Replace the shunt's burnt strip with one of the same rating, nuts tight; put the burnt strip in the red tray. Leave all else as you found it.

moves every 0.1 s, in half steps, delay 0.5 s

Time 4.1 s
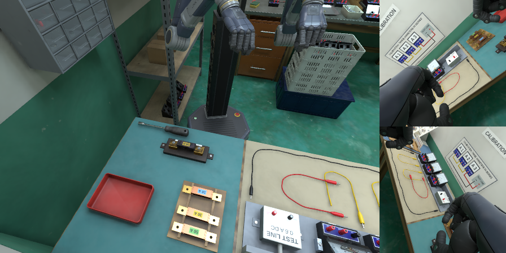C550 R538581396502598479547481414006t517532606i518562608m506543574r490540566l479539560e483594456 L589581402503598479527520594005t518468606i518439608m506457574r490460565l479461559e610600475

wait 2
R500500502
Re510506504
Re528512511
Re538514513
Re538512513
Re534510511
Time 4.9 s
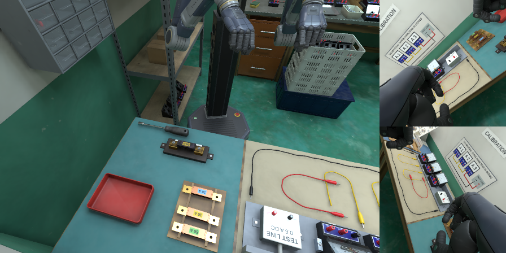C550 R538580396502598479547481414006t517532606i518562608m506543574r490540566l479539560e483595456 L589581402503598479527520594005t518468606i518438608m506457574r490460566l479461559e610600475

Re528508509
hold
hold
hold
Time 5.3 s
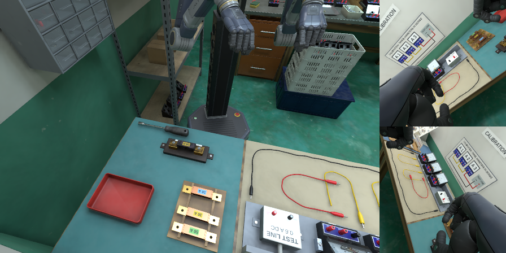C550 R538581396502598479547481414006t517532606i518562608m506543574r490540566l479539560e488597458 L589581402503598479527520594005t518468606i518438608m506457574r490460566l479461559e610600475

R500502502 L500502502
R500512502e500514500 L500512502e500512498
R500524502e500528498 L500524504e500526494
R500534502e500538496 L500534502e500538496
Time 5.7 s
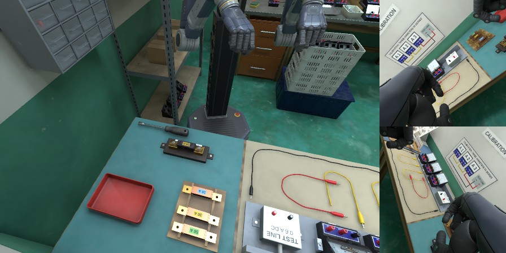C550 R538581396502598479547481414006t517532606i518562608m506543574r490540566l479539560e493598460 L589581402503598479527520594005t518468606i518438608m506457574r490460566l479461559e610600475

R500544502e502542506 L500544502e500542504
R500552502e503546518 L500554502e501544514
R500546504e502544510 L500546502e500542508
R502540504e500540500 L502538504e500540500
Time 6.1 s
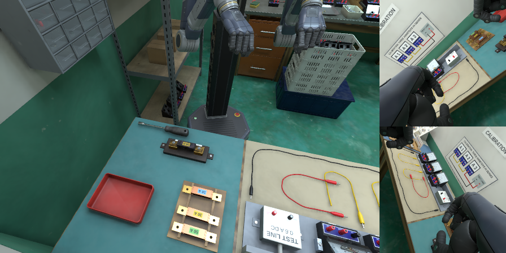C550 R538583396502598479547481414006t517532606i518562608m506543574r490540566l479539560e493600461 L589583402503598479527520594005t518468606i518438608m506457574r490460566l479461559e610601476

R500538502e500540498 L500538502e500540498
R500540500e500540500 L500540502e500540498
R500538502e498540496 L500538502e500540496
R500536502e498540496 L500538502e500540496
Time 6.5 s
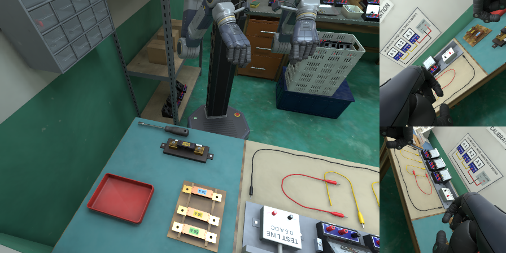C550 R538593396502598479547481414006t517532606i518562608m506543574r490540566l479539560e494609463 L589594402503598479527519594005t518468606i518438608m506457574r490460566l479461559e610610477

R500538502e498540498 L500538502e500540498
R500538502e498540498 L500538502e500540498
R500540502e500540502 L500540502e500540500
R502538502e500540500 L500538502e500540498
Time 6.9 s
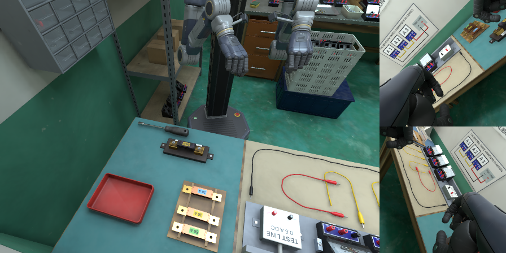C550 R538603396502598479547481414006t517532606i518562608m506543574r490540566l479539560e494618463 L589602402503598479527520594005t518468606i518438608m506457574r490460566l479461559e610619477

R502538502e500540498 L500538502e500540496
R500538502e500540498 L500538502e500540498
R500538502e498540500 L502538502e500540498
R500534502e496538492 L502534502e498538492
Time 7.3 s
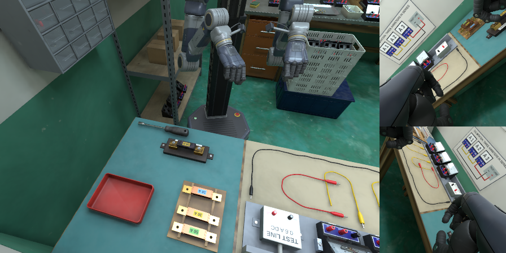C550 R538611396502598479547481414006t517532606i518562608m506543574r490540566l479539560e494627463 L589611402503598479527520594005t518468606i518438608m506457574r490460566l479461559e610628477

R500522502e493532480 L500522502e499534482
R500510502e495516486 L498510502e501518486
hold
hold
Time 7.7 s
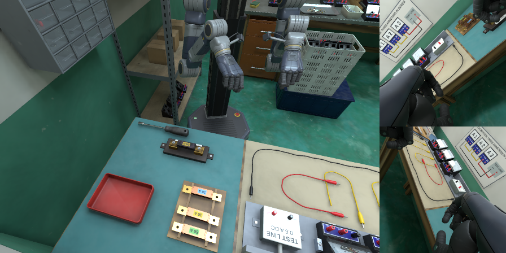C550 R538620396502598479547481414006t517532606i518562608m506543574r490540566l479539560e494636463 L589620402503598479527520594005t518468606i518438608m506457574r490460566l479461559e610637477

hold
hold
R500500502
B504498496
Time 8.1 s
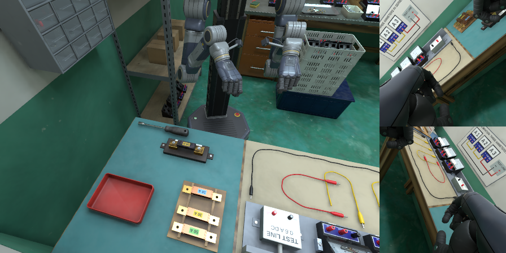C550 R538624396502598479547481414006t517532606i518562608m506543574r490540566l479539560e493642460 L589624401503598479527520594005t518468606i518438608m506457574r490460566l479461559e610644475

B514492485
B526485472
B536479460
B544474452
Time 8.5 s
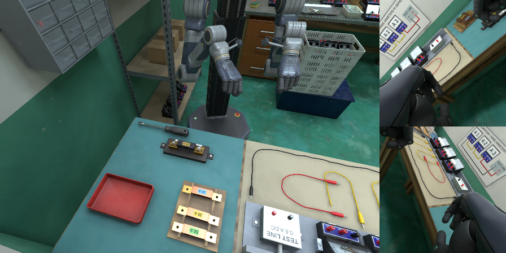C550 R538624396502598479547481414006t517532606i518562608m506543574r490540566l479539560e493642460 L589624402503598479527520594005t518468606i518438608m506457574r490460566l479461559e610644475

B549470446
B551469443
B550469444
B547472449
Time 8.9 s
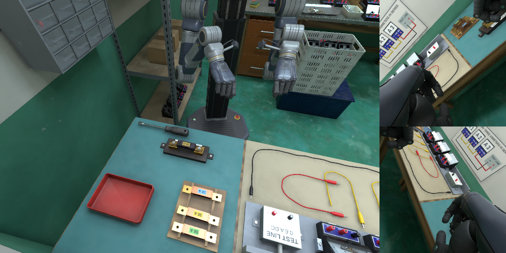C550 R529624390500598479542481411006t517532606i518562608m506543574r490540566l479539560e489642457 L579624392501598478532520592005t518468606i518438608m506457574r490460566l479461559e606644467

B540476456
B531482465
B520488477
B508495490
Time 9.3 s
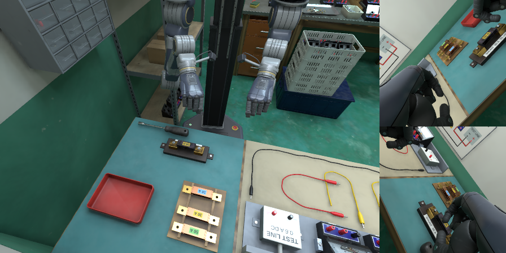C550 R497625372497598480527481405006t517532606i518562608m506543574r490540566l479539560e471642446 L548625366498598479548519586005t518468606i518438608m506457574r490460566l479461559e588644437

hold
hold
hold
hold
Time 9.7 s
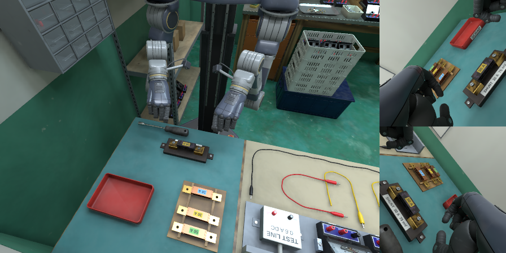C550 R472625363495598480514481403006t517532606i518562608m506543574r490540566l479539560e454642440 L521625351495598480558519579005t518468606i518438608m506457574r490460566l479461559e569644414

hold
hold
hold
hold
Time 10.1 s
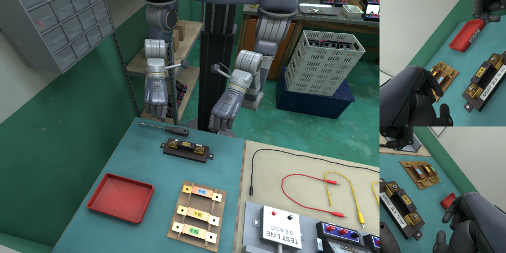C550 R472624364494598480514481403006t517532606i518562608m506543574r490540566l479539560e452642439 L521624351495598479559520579005t518468606i518438608m506457574r490460566l479461559e567644412

hold
R502502496502508494500 L492504496508502504500
R502506490505516486500 L484508491516504507500
R505510486507522482500 L480512487524506509500
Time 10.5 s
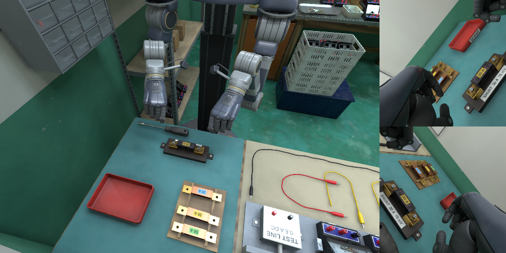C550 R471624363494598480514481403006t517532606i518562608m506543574r490540566l479539560e452642439 L520625350495598479559520579005t518468606i518438608m506457574r490460566l479461559e566644411

R507512484507526480500 L477516485528508511500
R507512482507528478500 L475516483530510513500
R505512484507528476500 L473518485530510513500
R505512484507528476500 L468522487527510515500
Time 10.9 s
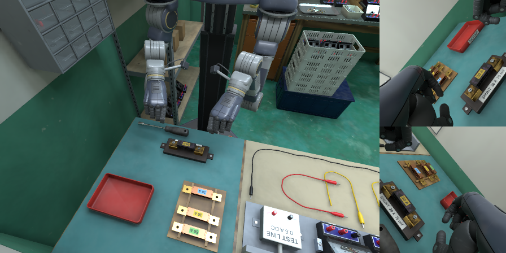C550 R471625363497598481509482402006t517532606i518562608m506543574r490540566l479539560e452642439 L519625350493598484559518579005t518468606i518438608m506457574r490460566l479461559e566644410

R507512484507530476500 L466530489525510515500
R507514484507530478500 L466536495520512513500
R507516486505530480500 L468538501514512511500
R510518488501532484500 L480524503508506508500
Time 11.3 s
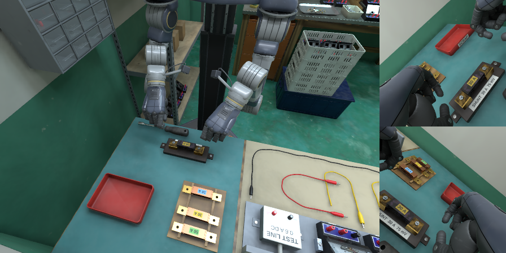C550 R473628359509599487487488402006t517532606i518562608m506543574r490540566l479539560e452642436 L513629347484599505563506577005t518468606i518438608m506457574r490460566l479461559e564641403

R516520493496534490500 L494508502
R518522495494536494500
R516520495494536494500
R514518497496530494500
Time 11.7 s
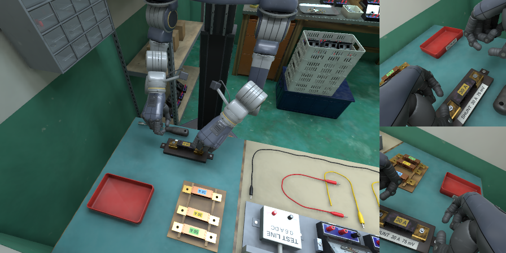C550 R475631355524596488463498407006t517532606i518562608m506543574r490540566l479539560e453641434 L505636345475594524570500572005t518468606i518438608m506457574r490460566l479461559e562640400

R512514496496524496500
R506508498
R502502502500504500500
hold
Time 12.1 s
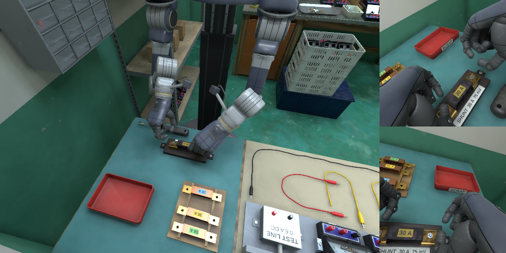C550 R478636353527594479440500420006t517532606i518562608m506543574r490540566l479539560e457643436 L503638345473592527571500571005t518468606i518438608m506457574r490460566l479461559e563641402

hold
hold
hold
L502498504
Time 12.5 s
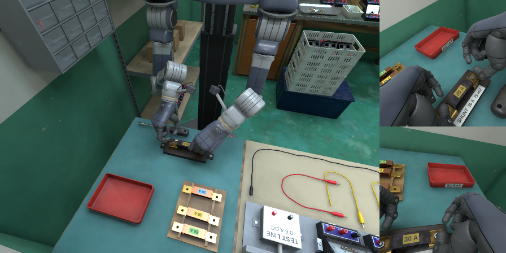C550 R480638352526593473429500429006t517532606i518562608m506543574r490540566l479539560e459643437 L503638345473593527571500571005t518468606i518438608m506457574r490460566l479461559e563641402

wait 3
R504512502 L504512500
R506526502500498500500 L508526498498500498500
R504528502 L508530498
R502524502 L504526500
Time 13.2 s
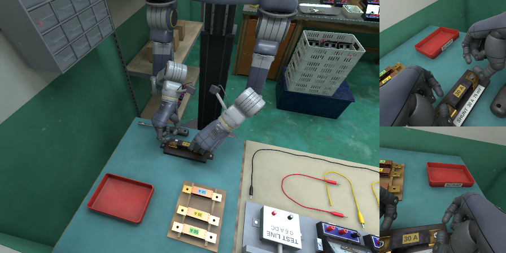C550 R480638352526593474429500430006t517532606i518562608m506543574r490540566l479539560e459643437 L503638346473593527571500571005t518468606i518438608m506457574r490460566l479461559e563641402

R502520502 L500520502
R500516502 L500516502
R500512502 L500510502
R500508502 L500506502
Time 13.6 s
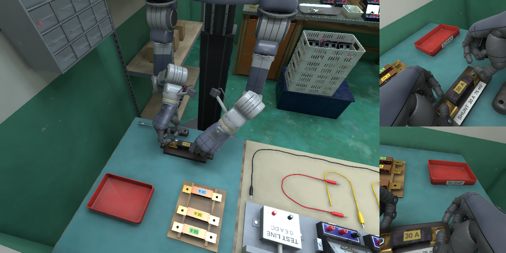C550 R481642352526593474430500429006t517532606i518562608m506543574r490540566l479539560e460644439 L504642345474593526571500571005t518468606i518438608m506457574r490460566l479461559e563641403

R500504500 L500506502
R500502500
R500502502
hold
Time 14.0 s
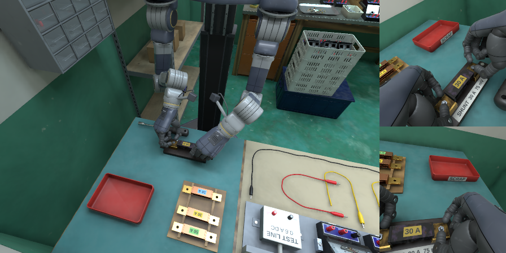C550 R481646352526593474430500429006t517532606i518562608m506543574r490540566l479539560e462645444 L505646345474593526571500571005t518468606i518438608m506457574r490460566l479461559e564642406

hold
R502500502t500505500i500495500 Lt500495500i501505500
R504498500 L500498504
Ri501495500 Li501505500
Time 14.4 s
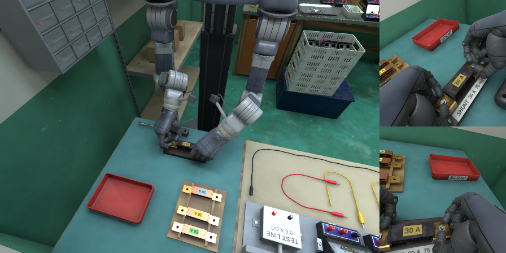C550 R481647352526593474430500429006t517532606i518562608m506543574r490540566l479539560e462645445 L505647345474593526571500571005t518468606i518438608m506457574r490460566l479461559e565643407

Rt500497500i501495500 L500498504t500502500i500505500
Ri501495500 Li500505500
Rt500500499i500497498r500500499 Lt500502500i500501500
Rt500503498i500497497m500500498r500500498l500500498 Lt500496498i501504497m500500499r500500499l500500499
R504500504498496500500t500505498i500497497m500500497r500500497 L502500504500498500500t501495498m500500497r500500498l500500498
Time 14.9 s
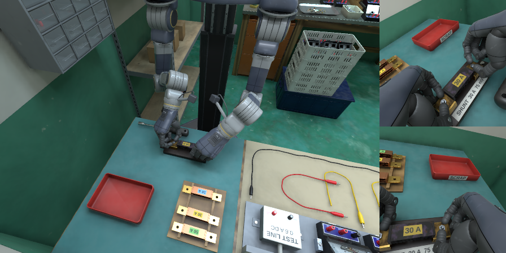C550 R481647352526593474429500429002t517535606i518559608m506543574r490540566l479539560e462645444 L505647345474593526571500571001t518466607i519442608m506457574r490460566l479461559e565643407

R502498504498482500500i501496498m500500497l501500497 L502498502500484500500t501494498i501505497r500500497
R502498502500468500500t501504499i501494498m500500497r500501498l501501498 L502498502500466500500i501507497m500500497l501499498
R502498500500456500500t500505498i501493497m500500497r500501498 L502498504500456502500t500493497i501507496m500500497r500499498l501499498
R502500500500452500500i501492496r500501498l500501498 L502500504500452502500t501492496i502508495r500499498l500499498
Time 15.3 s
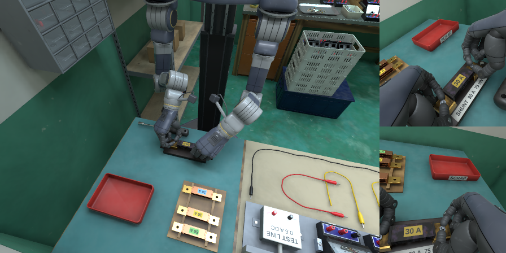C550 R481647351526593474429500429001t517533606i519555608m506543574r490540566l479539560e462645444 L504647345474593526571500571001t518467607i519445609m506457574r490460566l479461559e565643407

R502500500500452500500t501507497m500500498 L502500504500452500500i502509495m500500498l500500498
R502500500500456500500i502491495r500501498 L502500504500458500500t502491496m500499498r499499498
R502500502500472500500t501508497l500500499 L500500504500474500500i500510494l500500499
Rt501509496i502490494m500500499 Lt502490495i501511493m500500498r500499498
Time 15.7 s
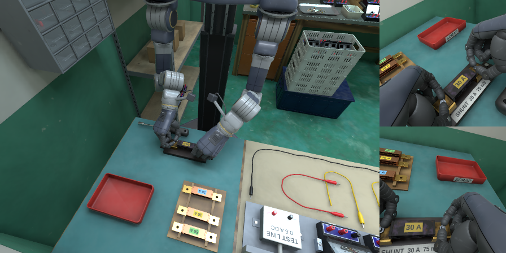C550 R481647352530593477439500421000t518535606i519556608m506543571r490540563l479539557e462645446 L505647345471593523561500579000t518466606i519445608m506457571r490460563l479461557e565643410

hold
R502500502t501510495i502489493m500501498r499500499l500500499 Lt502489494l500499499
R502500502500496500500 L500500504500494500500t502488493i503512492m500500499r500500499
R502500500500468500500t502511494i503487492r500500498 L502500504500468500500
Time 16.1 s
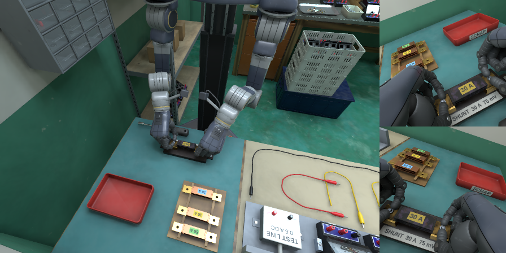C550 R481647352536593489470500404000t518535606i519556608m507544568r490541561l479540555e461645446 L505647345464593511530500595000t517465606i520445609m506456568r490459561l479460555e567645417

R502500500500438500500e461490469 L502502506500440498500t502487493i503513491m500499498r499500499l501500499
R502500500500428500500t502512494m500500499l500501499 L500502506500426498500
R502500500500432500500t501513493i503486491m500500498r500501499 L500502506500430500500t502486492i503515490r500499498l500500499
R502500500498458500500 L500500506500458502500
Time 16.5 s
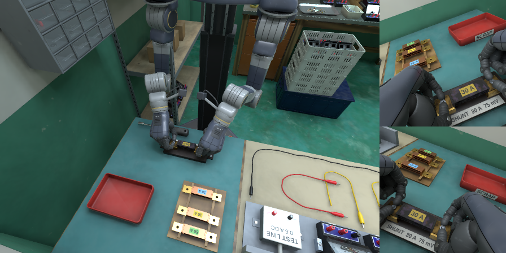C550 R481647352536593491475500403000t517535606i519556608m507544567r490542560l479540554e461645446 L505647345464593510526500597000t518465606i519445609m507456566r490458559l478460554e567645418

R502500502498486500500t501514492i503485490r500501499l501500499 L500500504500486500500t502485491m500500499l500499499
hold
hold
Rt501508496i501491495 Lt501492496i501509495
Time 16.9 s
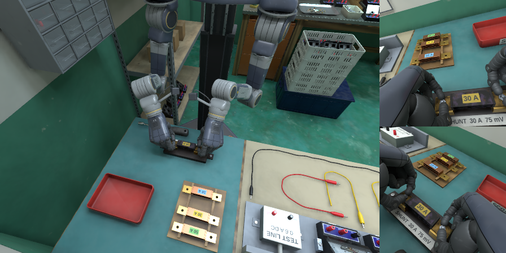C550 R481647352537593505513501401000t518535606i519556608m507545566r490542558l478541553e454643439 L505647345464593495488500599000t518465606i519445608m507455565r490458558l479459553e566645419

R502498502500502500500t501500500i499500500l500500501 L502498504500504500500t500501500i500501500m500500501l500501500
R502498502500510500500t501498500i500501500 L502498504500510500500t500502500i500499500
R502500504500522500500t501497500i500503500 L502500502500522500500t500503500i500497500
R502500504500550500500t500496501i500504500 L500502502502550500500t500504500i500496499
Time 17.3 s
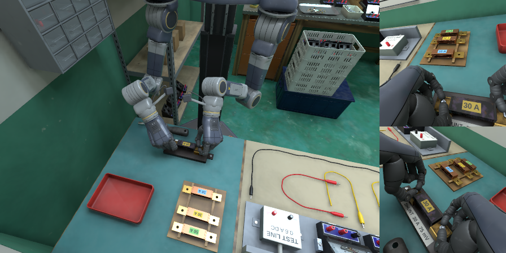C550 R481647352536593512531500405000t517535606i519556608m507545564r490543557l478541552e450641435 L505647345465593488469500595000t518465606i519445609m507455564r490457557l478458552e565645417

R502500504500578500500t500499500 L500500500502578500500t500501500i500497500
R500500506500590500500i500503500m500500501r500500501 L502498498500590502500i500498500
R500500506500590500500i500503500m500500502r500499502l500499501 L500496496498590502500
R500500504500590502500 L498496496498590502500i499498500m500500502r500501502l500500501
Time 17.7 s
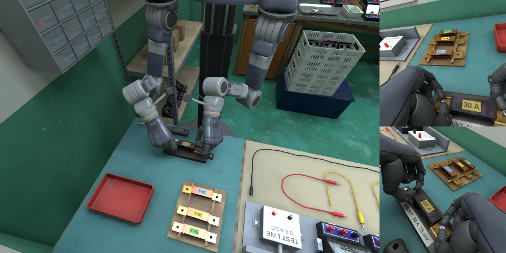C550 R482647352536593511528500404000t518535606i519556608m507545564r490543557l478541552e451641436 L505647345465593490473500596001t518465606i519444609m507455564r490457557l478459552e565645418

R500498502500586502500 L496498496498586502500m500501505r500502503l500500503
R500496500500554500500m500499501r500500501l500500501 L498498498498554502500i499499499m500501507r500501503l501501503
R500498500500518500500m500499502r500500502l500500502 Lr500501506l501503504
Ri500499500m500499502 L500498506500502500500m500500505r500501505l501502503
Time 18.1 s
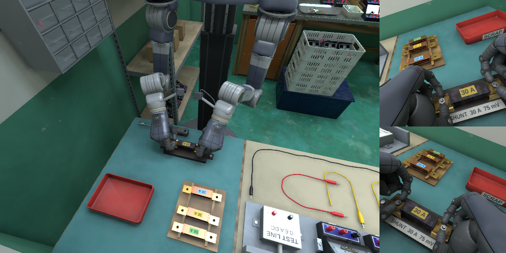C550 R482647352537593492477501403005t518533606i519560608m507545564r490543557l478541553e460645446 L505647346464593510524499597005t517468606i519440609m507455564r490457557l478459552e567645418

R500498504500500500500m500500502r500499501 Lm500500502r500501505l501501503
Rm500500503r500499502l501500501 Lm500500502r500500502
Ll500500502
Rt500504501i500495500m500500505r500499505l501499504 Lt500495500i500505500r500500501
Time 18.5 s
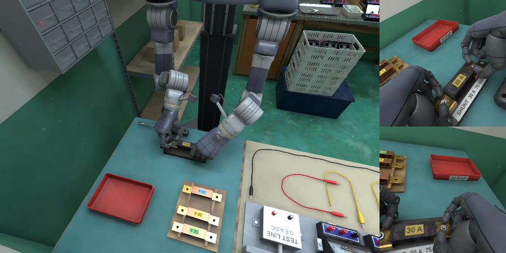C550 R481647351526593473428501431006t518533606i519562608m507544566r490542559l478540554e462645444 L505647345474593527572500569005t517467606i518439608m507456569r490459559l478459554e565642406

hold
R500500502498498500500i500495500 L502500504500498500500i501505500
Rt500501500i501495500 Lt500503500i501505500
R500500502500498500500t500499499i500498499 L500500502500498500500t500503500i500501500
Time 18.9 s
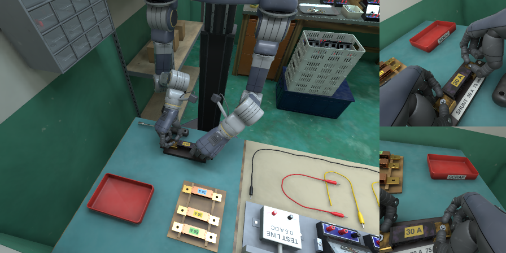C550 R481647352526593473427500432005t518533606i519561608m507543569r490541561l478540556e462645444 L505647346474593527573500568005t517467606i518438608m507457573r490460565l479461558e564642406

Rt500502497i500496497m500500499r500500498l500500499 Lt500500499i500504498m500500499r500500499
R500500502500488500500t500503497m500500497r500500497l500500497 L502500504500488500500t501495497i501506496m500500497r500500497l501499498
R500500500500452500500t500505498i501494497 L504500504500452498500t501493496i502507495l501499497
R500500500500420500500t500506498i501493497m500500497r500500497l501500497 L504500506500420498500t501494497m500500497r500500497
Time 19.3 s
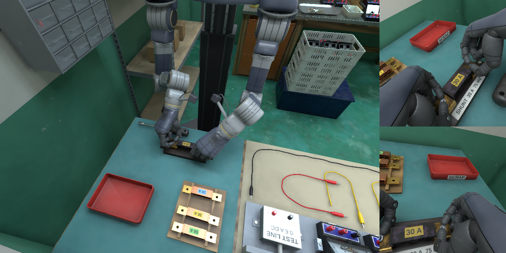C550 R481647352526593473428500431000t518536607i519557608m507543574r490540566l479539559e462645444 L505647346474593527573500569000t517464607i518443608m507457574r490460566l478461559e565642407

R500498498500406500500t500507498m500500497r500500497 L504498506500404500500t500493497i501508496m500500497r500500497l501500498
R500500498498402500500t500507497i502492496m500500497l501501498e457490464 L504498506500400500500t501493497m500500497l500500498
R502500498498400500500i502491495m500500497r500500497l500500498 L502500506500400500500m500500497r500500497l500500498
R502500498498410500500 L502500506498410502500m500500497l500500498
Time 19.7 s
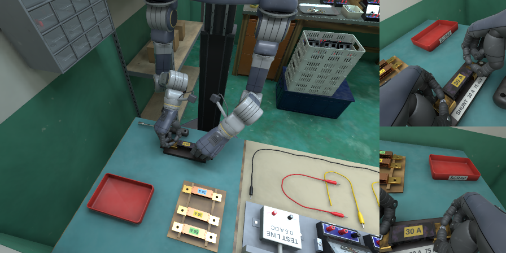C550 R481647351528593474431500428000t518535606i519556608m507544573r491540565l479539558e462645445 L505647346473593526570500572000t517465606i519444608m507457573r490460565l479461559e565643408

R502498500498446500500m500500497r499500497l500500498 L502498504498446502500m500500497r500500497l500499498
Lm500500497l500499498
Rt500508496m500500497r500501498l500501498 L502498502500496500500r499499498l500499498
Rt500505497i501494496m500501498 Lm500499498
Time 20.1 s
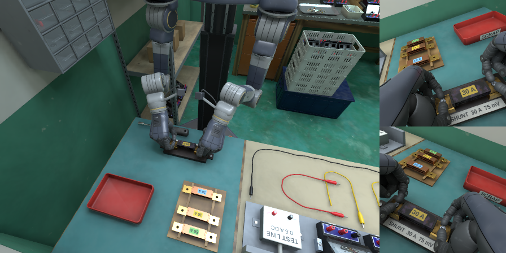C550 R481647352538593497491501400000t518535606i519556608m507544569r491540561l479540555e458644443 L505647345464593504510499600000t517464606i518443608m507456569r490460561l479461555e567645419

Rt500503498i500496497r500502499l500501499
R502500502500506500500t500502499i500497498 L502498502500508500500t500495498i501506497
R502500504500532500500t500501500i500499500m500499501r500500501 L502500502500532500500t500499499i500502499m500501501
R500500506500560500500t500499500i500501500r500499501l500499501 L502500502500560500500t500501500i500499500
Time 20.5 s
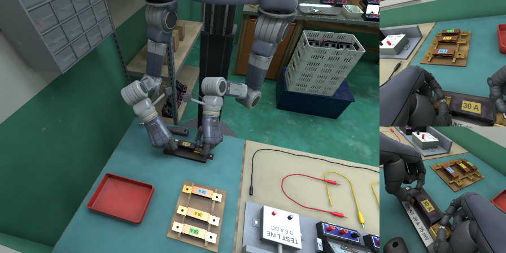C550 R481647352536593512533500406000t518535606i519556609m507544565r490540558l479540553e450641435 L505647345464593488468500595000t517464606i518444608m507456565r491460558l479460553e565645418

R502500506502582500500t500498500i500502500 L500500500500582500500t500503501i500498500
R502500506502596502500t500496500i500503500 L498500500500596500500t500504500i500497500
R500500506500600502500i500503500 L498500498500600500500t500502500
R500500504498600500500t500499500 L498498498498602500500i500498500
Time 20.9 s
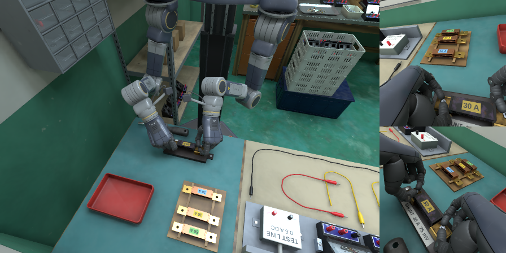C550 R482647352536593512531500405000t518535606i519556608m507545563r490542557l478541551e450641435 L505647345464593489470500595000t518464606i518444608m507455563r490459557l478459552e565645418

R500498502498578500500t500501500 L498496498498580502500r500500501l500500501
R500496500498538502500 L500496500500538502500m500500505r500500503l501502502
R502498502i500502499m500500504r500500502l500500502 Lm500500506r500501503l500501505
Rm500500506r500498503l500500503 L500498504m500500506
